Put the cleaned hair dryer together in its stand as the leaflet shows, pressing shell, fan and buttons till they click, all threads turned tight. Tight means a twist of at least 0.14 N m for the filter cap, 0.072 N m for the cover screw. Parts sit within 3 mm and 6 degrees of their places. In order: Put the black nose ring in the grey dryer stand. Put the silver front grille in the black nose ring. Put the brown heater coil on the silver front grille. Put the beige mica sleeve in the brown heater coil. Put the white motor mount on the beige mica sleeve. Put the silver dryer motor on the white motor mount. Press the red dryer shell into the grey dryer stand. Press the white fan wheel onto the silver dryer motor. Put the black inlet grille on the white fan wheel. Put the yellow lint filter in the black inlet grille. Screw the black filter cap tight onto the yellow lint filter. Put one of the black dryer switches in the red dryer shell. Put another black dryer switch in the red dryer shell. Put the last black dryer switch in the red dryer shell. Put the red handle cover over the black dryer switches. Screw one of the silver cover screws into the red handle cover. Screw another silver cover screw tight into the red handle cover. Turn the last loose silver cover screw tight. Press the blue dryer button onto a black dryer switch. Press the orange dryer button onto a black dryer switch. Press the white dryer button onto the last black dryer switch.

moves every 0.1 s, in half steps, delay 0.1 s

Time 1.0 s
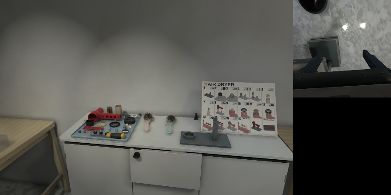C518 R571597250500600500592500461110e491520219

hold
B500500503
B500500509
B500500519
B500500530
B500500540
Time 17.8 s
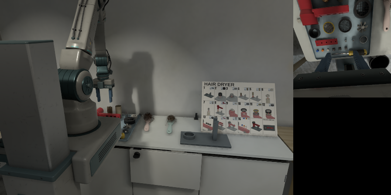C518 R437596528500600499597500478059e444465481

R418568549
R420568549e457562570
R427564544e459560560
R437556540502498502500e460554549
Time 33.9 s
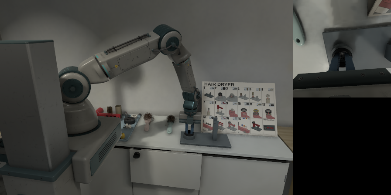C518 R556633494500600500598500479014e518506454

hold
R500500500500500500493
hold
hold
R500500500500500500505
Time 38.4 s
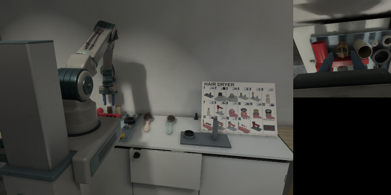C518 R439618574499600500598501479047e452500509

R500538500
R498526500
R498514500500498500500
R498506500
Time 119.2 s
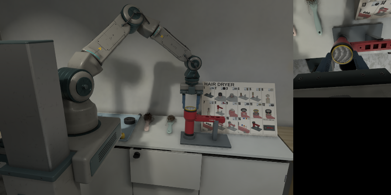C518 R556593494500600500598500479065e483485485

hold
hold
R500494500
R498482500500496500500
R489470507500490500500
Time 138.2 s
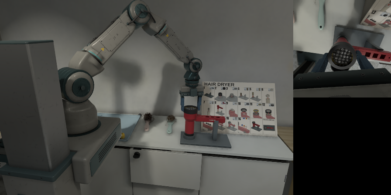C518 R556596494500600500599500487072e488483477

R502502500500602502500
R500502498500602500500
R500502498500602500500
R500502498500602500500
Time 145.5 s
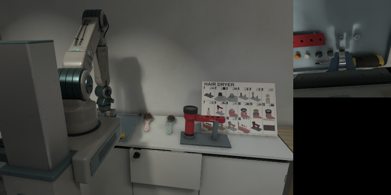C518 R443633512500600500598500479016e442486502

hold
hold
R500500500500500500484
hold
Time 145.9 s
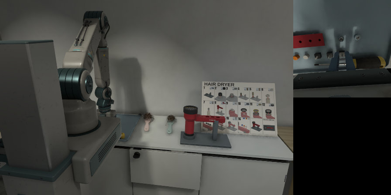C518 R443633512500600500598500479013e442487503

hold
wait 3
R500484500
R504468499
R518446496
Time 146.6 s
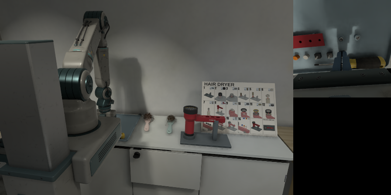C518 R443632512500600500598500479002e441484501

R535434493
R559426490
R579424486e514442440
R593426484e520448439
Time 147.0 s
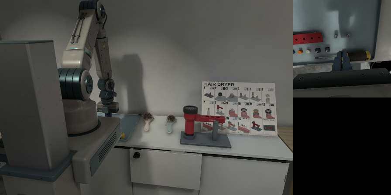C518 R451618510500600500598500479002e443472490

R597430484e523456443
R601436483e528464450
R605440483e528470454
R607444482
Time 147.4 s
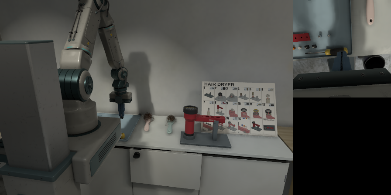C518 R471604507500600500598500479002e448464479

R607446482500498500500
R607448482
R609450484
R611454482500500498500
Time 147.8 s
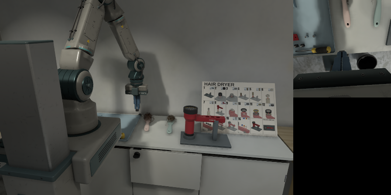C518 R493593503499600500598501480002e456461472

R611456482
R613460482
R613462484
R615468481
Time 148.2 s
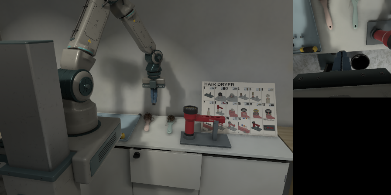C518 R515584500500600500598500480002e464462469

R617472481e549524504
R619476481
R619482483
R619490481
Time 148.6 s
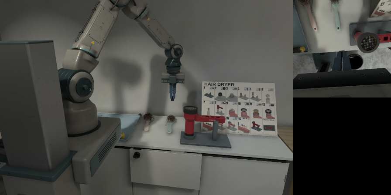C518 R539579496500600500598500480002e475468469

R619500481
R617514481
R611530484
R595554486
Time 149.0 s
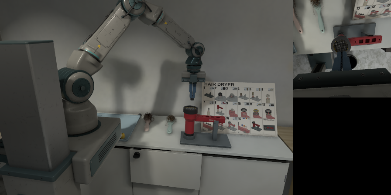C518 R563580492499600500598501480002e491479470

R573570489
R545572492
R526564497
R510550499
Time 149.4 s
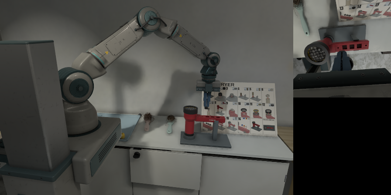C518 R576593490499600500598501480002e502492471

R504536499
R500518500
hold
hold
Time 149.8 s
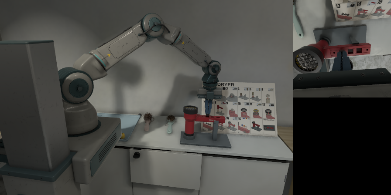C518 R577599490500600500598500480002e503495471

R500500500
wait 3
R500502500
R500504500
R500508500
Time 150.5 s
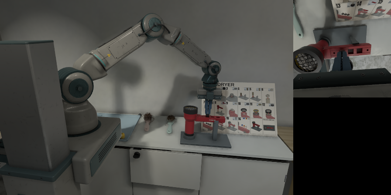C518 R577600490500600500598500480002e504495471

R500510500
R500512500
R500512500
R500512500
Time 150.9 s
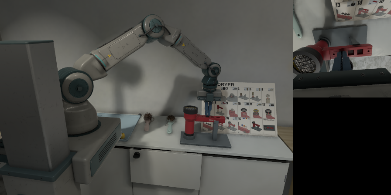C518 R577602490500600500598500480002e504496471

R500512500
hold
hold
R500500500
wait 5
R500500500500498500510
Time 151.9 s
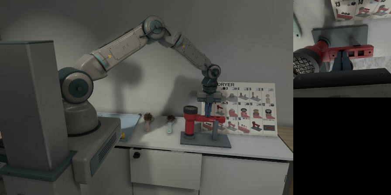C518 R577603490500600500598500480002e505497471

hold
hold
hold
R498494500
R498482500
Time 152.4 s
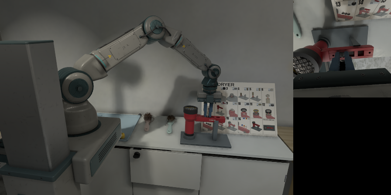C518 R577603490500600500598500481012e505497471

R498462500
R494442501
R478432503
R445436509
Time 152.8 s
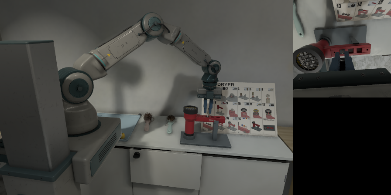C518 R576595490500600500598500481012e501490470

R415450513
R395470517
R389490518
R388504520
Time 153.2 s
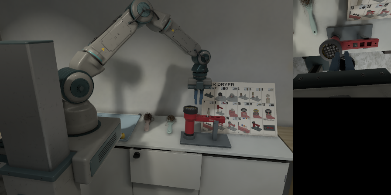C518 R559586493500600500598500481012e487476470

R388512520500500500504
R387516518
R387520518e441472512
R387522518
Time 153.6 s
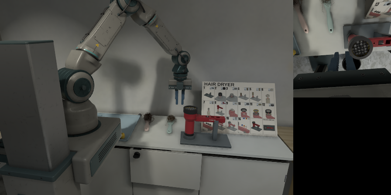C518 R536589496501600500598499480016e475469471

R387526518
R389526516
R391530516
R392530520
